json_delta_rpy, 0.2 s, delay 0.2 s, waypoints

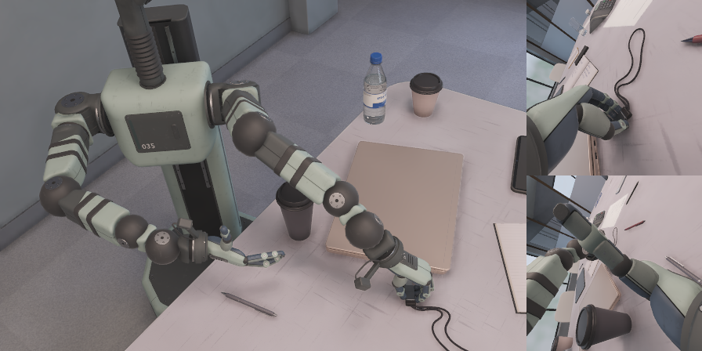R 484 275 139, -59 80 14, 65 57 -51, 81, tips 102 1 27, 19 96 101, 3 98 104, -11 98 99. L 569 563 12, 1 0 -100, -19 -98 0, 14, tips 13 -24 104, 17 -51 105, 3 -50 105, -11 -49 102. Camera 1186 381 956, -72 -9 -68, -2 99 -11

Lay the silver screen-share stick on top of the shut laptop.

{"right": {"position": {"x": -0.1, "y": 0.4, "z": -0.8}, "thumb": {"thumb_x": -0.2, "thumb_y": -0.2, "thumb_z": 0.1}, "index": {"index_x": 0.0, "index_y": -0.5, "index_z": 0.2}, "middle": {"middle_x": 0.0, "middle_y": 0.2, "middle_z": -0.1}, "ring": {"ring_x": -0.2, "ring_y": 0.5, "ring_z": -0.2}}, "left": {"position": {"x": 0.1, "y": -0.1, "z": 15.0}, "rotation": {"roll": 0.0, "pitch": 0.1, "yaw": 0.0}, "grip": 0.00, "thumb": {"thumb_x": 0.6, "thumb_y": -27.5, "thumb_z": -11.8}, "index": {"index_x": -0.6, "index_y": 14.2, "index_z": -5.9}, "middle": {"middle_x": 0.4, "middle_y": 7.3, "middle_z": -3.0}, "ring": {"ring_x": 1.0, "ring_y": 3.0, "ring_z": -1.0}}}
